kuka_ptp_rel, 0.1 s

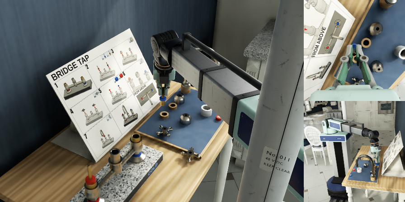R joints -54 88 122 147 -8 -71 -155, 543 625 93, 28 16 -95, 50 -86 0, 7. Torso joints 692. Camera -357 144 724, 72 42 -55, 51 -86 0

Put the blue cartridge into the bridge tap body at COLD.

PTP_REL {A1 -1.05, A2 0.63, A3 -7.8, A4 -8.0, A5 0.16, A6 -0.55, A7 -0.53}
GRIP(0.0)
